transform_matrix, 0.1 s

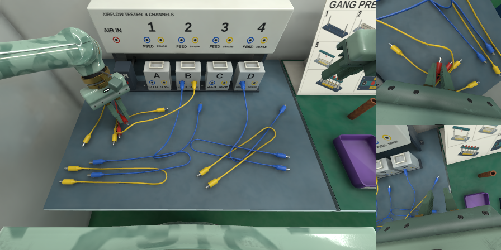R 471 -344 212, 35 0 -94, 0 -100 0, 26. L 455 200 53, -26 -22 -94, -65 76 0, 12. Base. Head 0 59. Camera 154 0 507, 51 0 -86, 0 -100 0
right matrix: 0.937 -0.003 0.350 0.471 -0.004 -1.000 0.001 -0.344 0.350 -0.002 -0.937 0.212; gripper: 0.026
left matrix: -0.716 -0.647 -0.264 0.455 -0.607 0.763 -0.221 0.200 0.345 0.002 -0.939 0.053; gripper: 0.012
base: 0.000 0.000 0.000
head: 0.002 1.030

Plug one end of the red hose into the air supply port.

left matrix: -0.618 -0.752 -0.229 0.460 -0.707 0.659 -0.258 0.203 0.345 0.003 -0.939 0.064; gripper: 0.000
